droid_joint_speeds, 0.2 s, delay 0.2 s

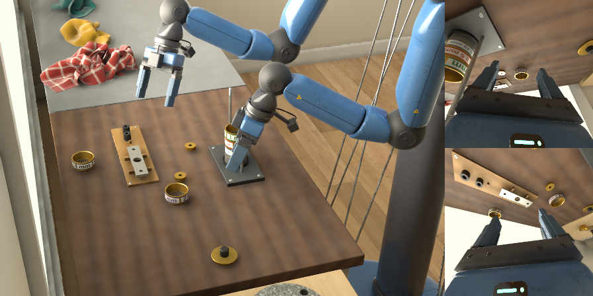R joints 3 20 101 18 -100 -37, 606 -173 175, 34 29 -89, -65 76 0, 80. L joints -24 -1 118 -5 -95 -6, 467 66 115, 38 -7 -92, 46 88 12, 80. Torso joints 788. Base. Camera 914 1334 1028, -26 -79 -55, -95 31 0

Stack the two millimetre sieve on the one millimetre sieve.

[0.00, 0.00, -0.01, 0.00, 0.00, 0.00, 0.15, 0.13, 0.47, -0.76, 0.13, 0.46, 0.34, 0.15, 0.000, 0.000, 0.000, 0.00]
